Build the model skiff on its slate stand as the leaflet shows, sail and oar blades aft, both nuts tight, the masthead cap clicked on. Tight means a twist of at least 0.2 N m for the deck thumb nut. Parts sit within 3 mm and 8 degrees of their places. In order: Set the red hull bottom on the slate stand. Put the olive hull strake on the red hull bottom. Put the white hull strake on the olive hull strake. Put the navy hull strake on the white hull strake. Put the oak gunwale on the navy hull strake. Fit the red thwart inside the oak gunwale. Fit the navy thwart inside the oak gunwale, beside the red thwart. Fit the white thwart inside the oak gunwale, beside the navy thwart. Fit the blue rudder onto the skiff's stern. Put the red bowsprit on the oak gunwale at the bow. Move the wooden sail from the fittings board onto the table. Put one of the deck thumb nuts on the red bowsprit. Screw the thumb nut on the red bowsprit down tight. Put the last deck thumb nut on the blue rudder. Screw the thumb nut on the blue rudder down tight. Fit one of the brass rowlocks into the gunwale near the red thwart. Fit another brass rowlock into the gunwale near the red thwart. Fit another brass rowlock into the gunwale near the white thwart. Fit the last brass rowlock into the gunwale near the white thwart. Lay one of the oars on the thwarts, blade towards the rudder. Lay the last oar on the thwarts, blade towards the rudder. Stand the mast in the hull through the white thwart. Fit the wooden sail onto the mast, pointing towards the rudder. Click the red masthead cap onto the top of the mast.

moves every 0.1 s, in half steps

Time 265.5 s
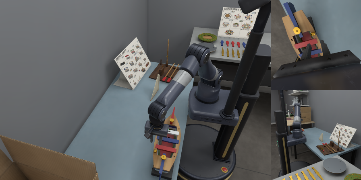C540 R519725406500600499404500530034e571629460

R521494613500502500500
R524512626501504498500
R524516626
R525518627502504501500
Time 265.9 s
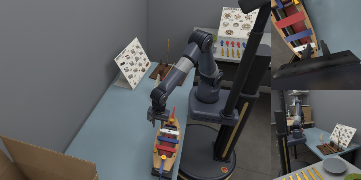C540 R524727433500600500405501532034e576619474

R528516624
R529516625501502498500
R529518625501504498500
R529518625
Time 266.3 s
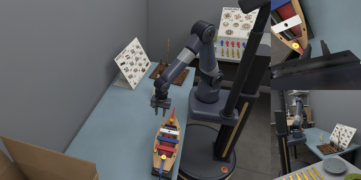C540 R530731460500600500406501534034e582612487

R532516625502502501500
R535516622500504500500
R536518621
R537518622503502500500
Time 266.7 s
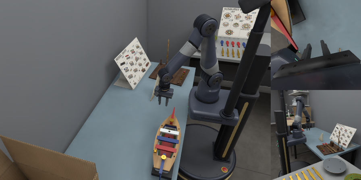C540 R538735487500600499407501536034e587609498

R539518620503502500500
R540518619503504500500
R543518622
R547518620501502498500
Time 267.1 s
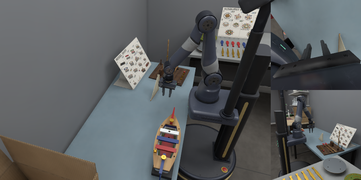C540 R547739512500600499408501538034e590607507

R547516617501504498500
R550518617
R554518615503502500500
R558518616503504500500
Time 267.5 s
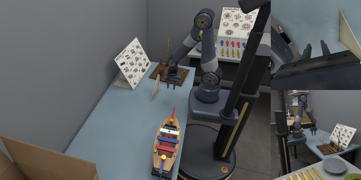C540 R559743537500600499409501541034e591608518

R560518615
R561518613503502500500
R562518612503502500500
R562518614501504498500
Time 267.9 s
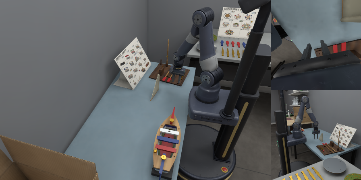C540 R572747561499600499410500543034e593611532

R562518614
R561518610501502498500
R557518602501502498500
R545516583
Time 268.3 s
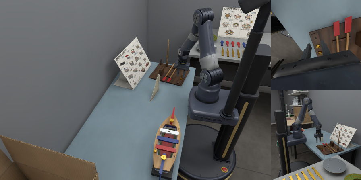C540 R585751583499600498410500544034e598616547

R530512557504502498500
R517508533
R507506517
R502504507500500500500
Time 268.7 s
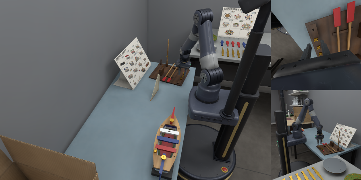C540 R588753589500600500411500545034e600618553

hold
hold
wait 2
R498500499
R498500496
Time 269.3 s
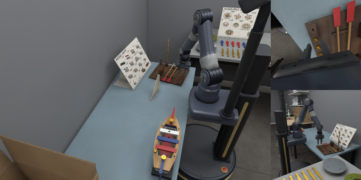C540 R588753589500600499411500545034e600619553

hold
hold
hold
R500520500
R500540500
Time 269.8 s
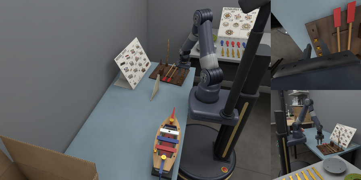C540 R588755589500600499411500545034e599619554

R499548502
R500544500
R500526500
hold
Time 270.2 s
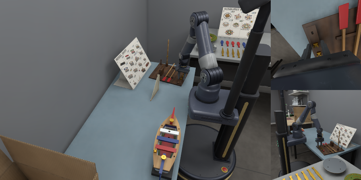C540 R588764589500600499411500545034e597625562

hold
hold
R500500497500500500466
hold
hold
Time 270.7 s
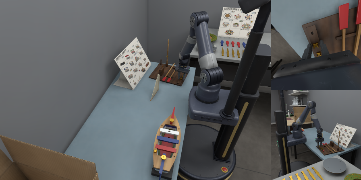C540 R588764589500600499411500545026e597625562

hold
hold
hold
hold
hold
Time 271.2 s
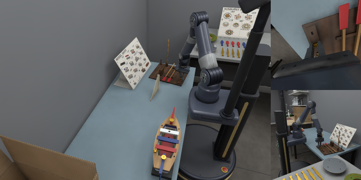C540 R588764589500600499411500545015e597625562

R501480496
R497460485
R489452451
R481456418500498500500
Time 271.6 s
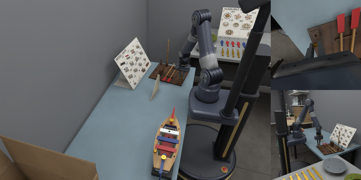C540 R586756582500600500411500545015e597620554

R475462397500496500500
R473468387
R473472381498498499500
R473474381497496500500
